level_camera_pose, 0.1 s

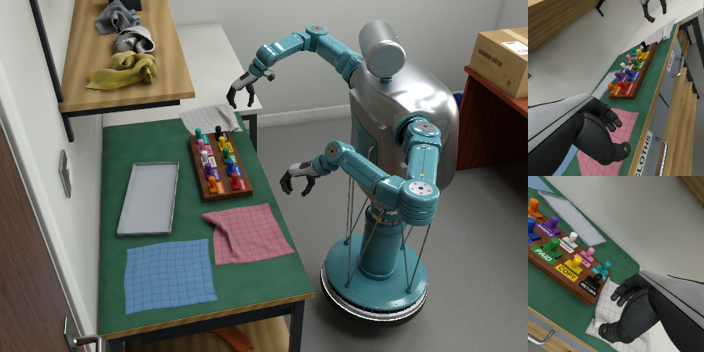R -79 964 1724, 0 100 0, -99 0 -15, 44, tips 15 17 125, 22 76 125, 4 77 125. L 115 985 1204, -9 100 3, 94 9 -32, 31, tips 16 -26 123, 21 -70 125, 4 -73 125. Base. Camera 1901, 1 61 79, 100 -1 0
R480741681500600500401500485044t500500500i500500500m500500500 L529746551491600503594509468031t500500500i500500500m500500500 B500500500

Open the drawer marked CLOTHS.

L532757550491600502596509472027t499500500
